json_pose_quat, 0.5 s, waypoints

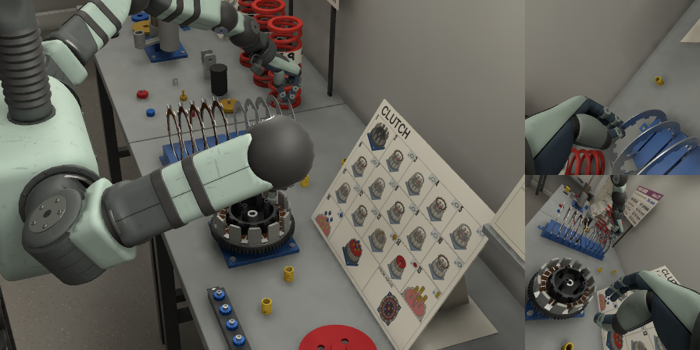R 453 51 193, -2 19 -98, 63 77 13, 30, tips 13 18 104, 20 60 105, 5 61 105, -8 34 56. L 624 461 142, 1 1 -100, -100 0 -1, 0, tips 13 -34 104, 20 -42 105, 5 -42 104, -9 -34 52. Base. Camera 52 -1069 1054, 26 78 -57, 95 -32 -1
{"right": {"position": [0.453, 0.051, 0.193], "rotation": [0.043, -0.331, -0.939, -0.084], "gripper": 0.030, "thumb": [0.013, 0.018, 0.104], "index": [0.020, 0.060, 0.105], "middle": [0.005, 0.061, 0.105], "ring": [-0.008, 0.034, 0.056]}, "left": {"position": [0.624, 0.461, 0.142], "rotation": [0.005, -0.706, 0.708, 0.000], "gripper": 0.000, "thumb": [0.013, -0.034, 0.104], "index": [0.020, -0.042, 0.105], "middle": [0.005, -0.042, 0.104], "ring": [-0.009, -0.034, 0.052]}, "base": [0.000, 0.000, 0.000]}

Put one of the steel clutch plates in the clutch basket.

{"right": {"ring": [-0.008, 0.035, 0.055]}, "left": {"position": [0.624, 0.462, 0.161], "thumb": [0.018, -0.066, 0.084], "index": [0.015, -0.025, 0.096], "middle": [0.003, -0.028, 0.094], "ring": [-0.009, -0.034, 0.050]}}
